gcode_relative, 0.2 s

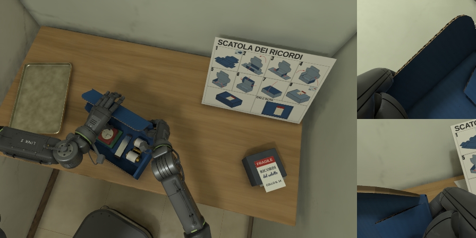R 626 -7 958, 6 82 -57, 100 -9 -3, 2, tips 11 24 104, 18 38 104, 3 39 105, -10 41 101, -23 40 92. L 601 89 1011, 65 -3 -76, -76 4 -65, 81, tips 12 20 98, 17 -98 100, 3 -98 100, -11 -99 97, -25 -100 76. Base. Camera 446 -238 1769, 29 17 -94, 48 -88 -1

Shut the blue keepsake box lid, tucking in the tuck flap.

T1 G91 G1 X0.0 Y0.0 Z0.0 A0.0 B0.0 C0.0 S0.0
T2 G91 G1 X-1.9 Y-0.1 Z-6.6 A-0.3 B-4.1 C-0.4 S80.6
